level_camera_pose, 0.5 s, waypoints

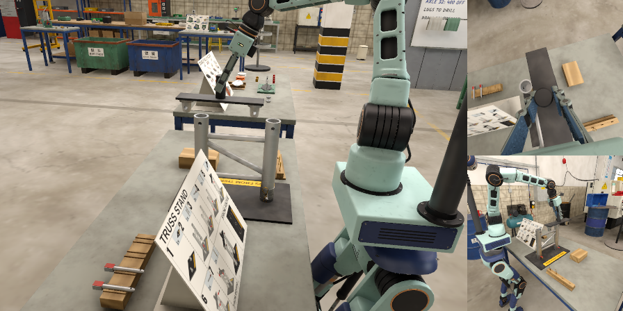R -34 265 1134, -43 90 5, 12 0 99, 34. Base. Camera 671, 2 42 91, 100 -4 0
R492566534457590505512500599034 B500500500

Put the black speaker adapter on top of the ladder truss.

R505555516457590505511500599000
